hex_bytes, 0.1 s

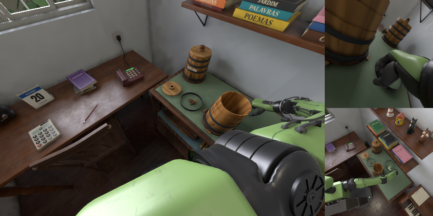R 544 614 365, -7 100 6, -62 -9 78, 24, tips 15 27 125, 23 66 125, 6 67 125, -10 40 66. Base. Camera 1463, 0 84 54, 100 0 0

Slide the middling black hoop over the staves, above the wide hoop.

78D82D7FC7F17E78EABED800800800800800800800800800800800800800800800
